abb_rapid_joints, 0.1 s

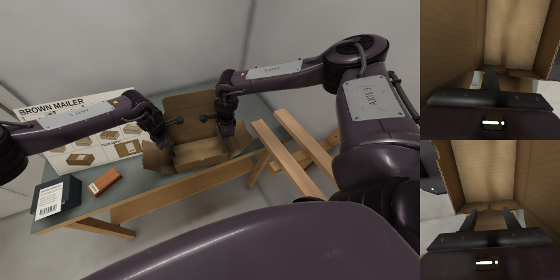R joints 98 39 -122 90 -63 6 55, 507 -229 83, 0 0 -100, 100 -7 0, 59. L joints 87 14 -108 76 -57 -2 57, 561 0 84, 18 -17 -97, -98 8 -20, 0. Torso joints 749. Base. Head -20 54. Camera 120 -26 671, 55 -20 -81, -34 -94 0
T_ROB_R: MoveAbsJ [98.1,39.2,-122.1,90.4,-62.7,6.0,55.1], vmax, fine, tool0;
T_ROB_R: g_MoveTo 58.6;
T_ROB_L: MoveAbsJ [87.4,14.0,-108.2,75.7,-57.3,-2.5,56.9], vmax, fine, tool0;
T_ROB_L: g_MoveTo 0.0;
Set_torso [749.4];
Set_base [0.0,0.0,0.0];
Set_head [-20.1,54.3];

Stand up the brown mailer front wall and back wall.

T_ROB_R: MoveAbsJ [97.1,38.9,-122.4,90.1,-61.7,5.4,55.1], vmax, fine, tool0;
T_ROB_R: g_MoveTo 60.4;
T_ROB_L: MoveAbsJ [88.6,14.9,-106.8,76.9,-59.3,-1.8,58.8], vmax, fine, tool0;
T_ROB_L: g_MoveTo 40.0;
